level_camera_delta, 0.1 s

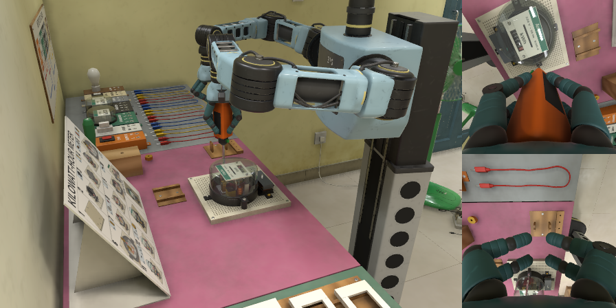R -72 441 1272, 0 100 0, 94 0 35, 17, tips 18 -16 109, 19 17 109, -19 17 109, -19 -17 109. L -28 425 1019, 0 100 0, -100 0 0, 19, tips 19 17 130, 19 -18 130, -19 -17 130, -19 17 130. Base. Camera 612, -1 45 89, 100 1 0

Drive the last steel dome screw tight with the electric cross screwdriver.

R499501500500500500501t500500500i500500500m500500501r500501501 L499499500500500499485t498473486i503543468m503542469r503457468 B500500500
